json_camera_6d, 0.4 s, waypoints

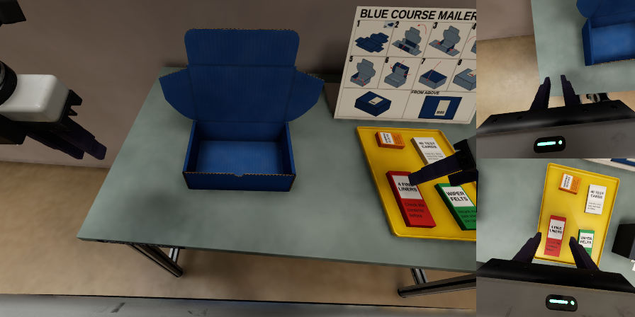R 412 43 457, 0 36 93, 100 2 -1, 74. L -264 -13 387, 1 36 93, 100 2 -2, 28. Base. Head 2 54. Camera 496, 0 -59 -81
{"right": {"position": [0.412, 0.043, 0.457], "rotation": [0.019, -0.932, 0.362, 1.000, 0.017, -0.009], "gripper": 0.074}, "left": {"position": [-0.264, -0.013, 0.387], "rotation": [0.023, -0.933, 0.360, 1.000, 0.019, -0.015], "gripper": 0.028}, "base": [0.000, 0.000, 0.000], "head": [0.028, 0.940]}

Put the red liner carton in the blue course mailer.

{"right": {"position": [0.413, 0.090, 0.521], "rotation": [0.053, -0.931, 0.361, 0.999, 0.045, -0.030], "gripper": 0.078}, "left": {"position": [-0.264, -0.013, 0.387], "rotation": [0.023, -0.933, 0.360, 1.000, 0.019, -0.015], "gripper": 0.028}, "base": [0.000, 0.000, 0.000], "head": [0.029, 0.937]}
